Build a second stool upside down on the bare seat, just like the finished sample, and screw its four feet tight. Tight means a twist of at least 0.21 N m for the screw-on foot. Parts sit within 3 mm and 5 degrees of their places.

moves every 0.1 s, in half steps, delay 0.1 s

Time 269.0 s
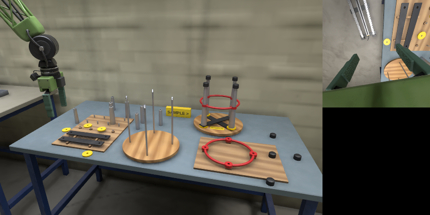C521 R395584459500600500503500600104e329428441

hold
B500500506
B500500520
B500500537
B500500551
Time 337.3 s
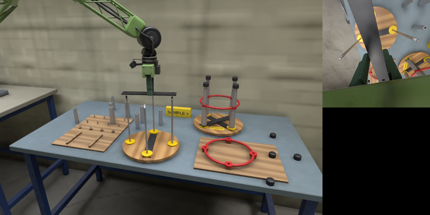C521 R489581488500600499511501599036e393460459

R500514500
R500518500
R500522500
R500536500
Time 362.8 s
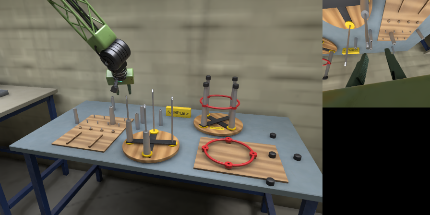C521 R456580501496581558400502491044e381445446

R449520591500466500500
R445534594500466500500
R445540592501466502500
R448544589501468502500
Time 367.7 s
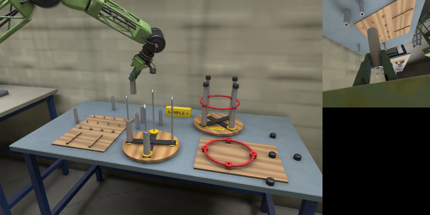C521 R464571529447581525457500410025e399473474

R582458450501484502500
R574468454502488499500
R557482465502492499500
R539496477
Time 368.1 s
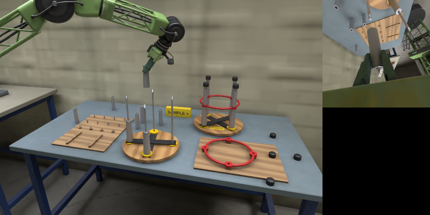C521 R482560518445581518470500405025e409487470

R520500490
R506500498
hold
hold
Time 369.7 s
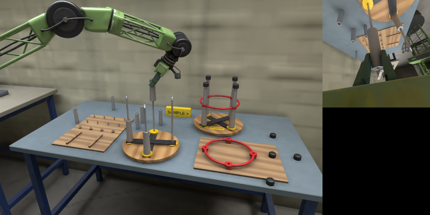C521 R487580515445582517471500404025e416499470

R500590500499500498500
R500592500
R500592500
R500588500
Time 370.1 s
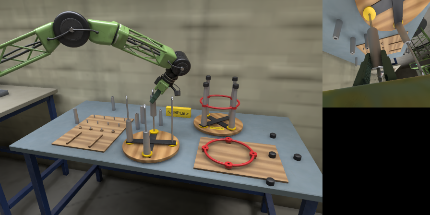C521 R487603515445582517471500404025e421510471

R500576500
R500560500
R500540500
R500524500
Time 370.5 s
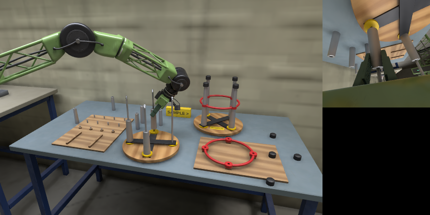C521 R487618515445582517471500404025e423516472

R500510500
hold
hold
R500500500500500500515
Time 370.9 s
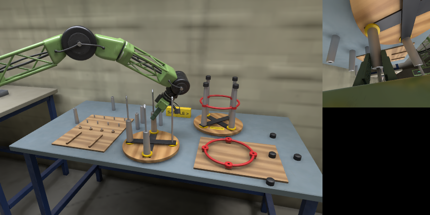C521 R487621515445582517471500404025e423518472

R500500500500500500508
hold
hold
R500498500
R500480500
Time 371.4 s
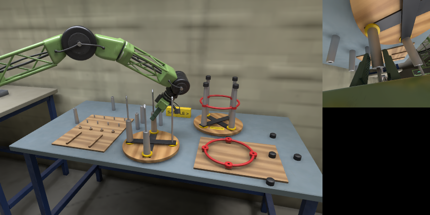C521 R487621515445582517471500404034e423518472

R500456500
R500424500
R500402500500500500511
R498386501
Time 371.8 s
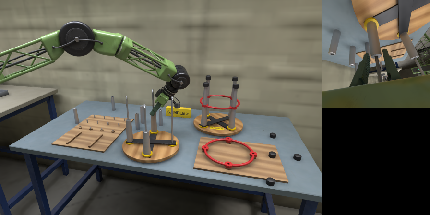C521 R487609515445582517471500404034e420509471

R499384502
R498388509501504502500
R494398516501508502500
R490430530500508500500
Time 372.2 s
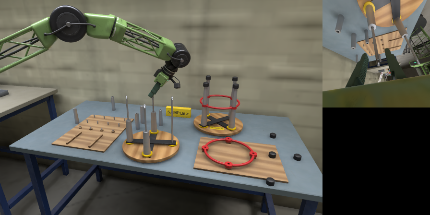C521 R487586516445582518470500405045e417500470

R481466545500508500500
R477516560501510502500
R472550570501510502500
R471574575501512502500
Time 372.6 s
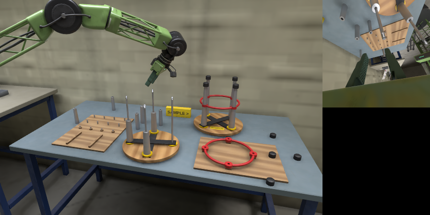C521 R483578525447582521463500407045e413495474

R471584573501514502500
R472590570500514500500
R472588572502512499500
R471578575502512499500
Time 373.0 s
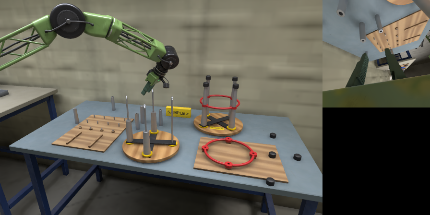C521 R476597541448581526454499411045e412500483

R471570573500510500500
R476546561500506500500
R483522544
R491508521
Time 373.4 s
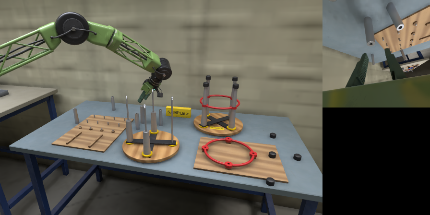C521 R470611558449581530448500414045e410507494

R496504507500502500500
hold
hold
R500518500
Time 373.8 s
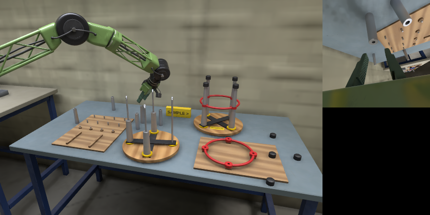C521 R469612560450581531448500415045e410507494

R500536500
R502554501
R502558501502500499500
R500552500
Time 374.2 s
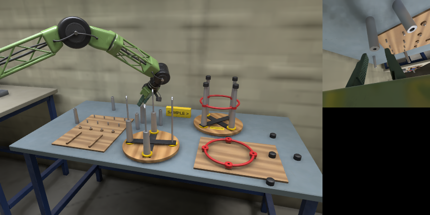C521 R469619560450581531448500415045e411511495

R499538498
R500524500
R500516500
R500508500
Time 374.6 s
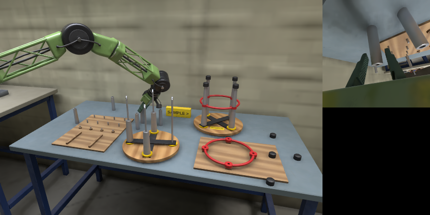C521 R469628560450581531448501415045e413517495

hold
R500500500500500500460
R500500500500500500460
R500500500500500500460
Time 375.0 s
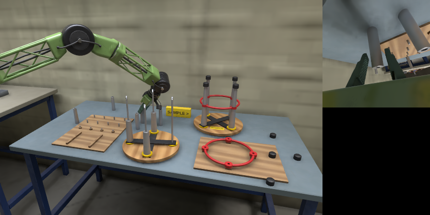C521 R469629560450581531448501415035e413517496

hold
hold
hold
hold
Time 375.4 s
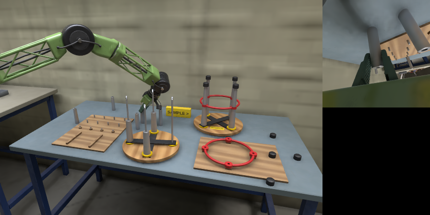C521 R469629560450581531448501415027e413517496

hold
R500480500
R500456500
R503424495500504500500
R507402490500508500500
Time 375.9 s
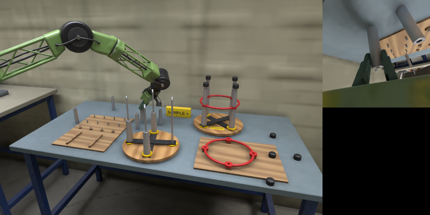C521 R469623560450581531447500415027e412514495

R513388480500514500500
R519386472500522500500
R525390462500524500500
R530392452500524500500
